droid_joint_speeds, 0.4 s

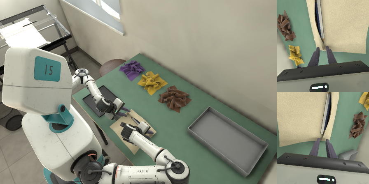R joints 92 46 -109 139 -134 81 10, 415 -158 32, 53 1 -85, 85 -1 53, 26. L joints 75 27 -91 129 43 -99 8, 420 65 33, 53 0 -85, -85 1 -53, 28. Torso joints 274. Base. Camera 82 -532 1025, 40 52 -76, 74 -67 -7

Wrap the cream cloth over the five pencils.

[0.12, 0.02, 0.13, 0.00, 0.40, 0.02, -0.12, 0.77, 0.06, 0.00, 0.17, 0.00, 0.32, -0.06, -0.06, 0.78, 0.000, 0.000, 0.000, 0.000]
